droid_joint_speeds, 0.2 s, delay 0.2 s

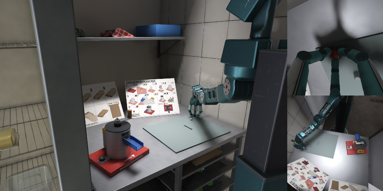R joints 16 61 30 -16 -45 -158, 720 -207 28, 11 -6 -99, -85 51 -12, 17, tips 0 -19 152, 13 8 153, -14 8 152. Torso joints 603. Base. Camera -501 546 601, 92 -26 -29, -27 -96 -1

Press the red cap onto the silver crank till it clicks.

[-0.06, -0.03, 0.25, -0.02, -0.26, -0.01, 0.99, 0.000, 0.000, 0.000, 0.000, 0.000, 0.000, 0.000, 0.000, 0.000, 0.000, 0.000, 0.000, 0.00]
